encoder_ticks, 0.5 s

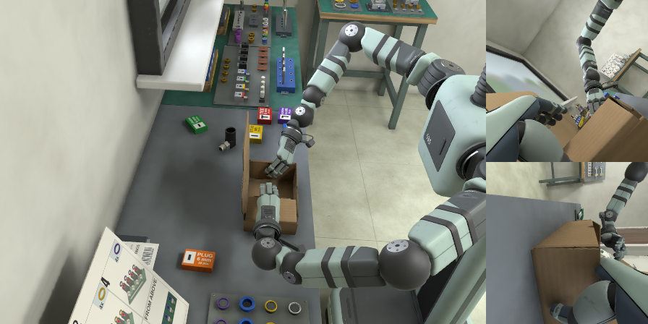R joints 103 44 40 105 -11 -3 -135, 526 -92 27, 58 21 -78, -8 98 20, 5, tips 11 28 104, 18 45 105, 4 45 106, -11 47 102. L joints 84 44 62 72 -28 -59 -91, 531 109 97, 1 -72 -69, -1 69 -72, 81, tips 13 11 102, 18 -89 104, 3 -89 105, -11 -90 102. Torso joints 655. Base. Camera 585 909 936, 2 -76 -66, -100 -6 3
3221,2544,2505,3247,1920,2015,509,5,11,28,104,18,45,105,4,45,106,-11,47,102,3005,2550,2750,2868,1732,1379,1014,81,13,11,102,18,-89,104,3,-89,105,-11,-90,102,655,0,0,2048

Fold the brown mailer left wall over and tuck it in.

3198,2539,2502,3232,1906,2018,491,0,14,39,101,17,37,102,4,40,104,-11,44,101,2958,2540,2799,2853,1701,1371,1030,81,14,4,104,18,-89,104,3,-89,105,-11,-91,102,654,0,0,2048
